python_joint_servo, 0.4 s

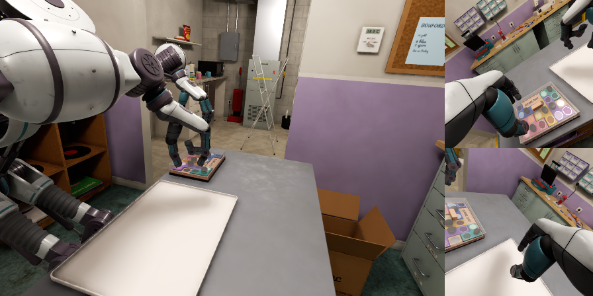R joints 152 64 -104 134 -107 68 -119, 618 -174 150, -1 0 -100, 97 26 0, 23, tips 21 28 154, 22 89 155, 9 54 92. L joints 151 61 -97 139 74 -74 69, 580 135 177, 1 -2 -100, -97 25 -2, 57, tips 21 -19 153, 29 -96 154, 5 -96 155. Torso joints 270. Camera 718 -738 412, -2 93 -36, 100 5 6
right.servo_j([2.649, 1.116, -1.809, 2.347, -1.870, 1.192, -2.084])
right.gripper.move(0.023)
right.move_thumb(0.021, 0.028, 0.154)
right.move_index(0.022, 0.089, 0.155)
right.move_middle(0.009, 0.054, 0.092)
left.servo_j([2.629, 1.064, -1.688, 2.432, 1.288, -1.292, 1.196])
left.gripper.move(0.057)
left.move_thumb(0.021, -0.019, 0.153)
left.move_index(0.029, -0.096, 0.154)
left.move_middle(0.005, -0.096, 0.155)
torso.move(0.270)

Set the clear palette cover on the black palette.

right.servo_j([2.648, 1.115, -1.810, 2.347, -1.872, 1.193, -2.084])
right.move_index(0.022, 0.088, 0.155)
right.move_middle(0.009, 0.054, 0.093)
left.servo_j([2.623, 1.146, -1.613, 2.465, 1.358, -1.334, 1.130])
left.gripper.move(0.056)
left.move_middle(0.005, -0.096, 0.154)
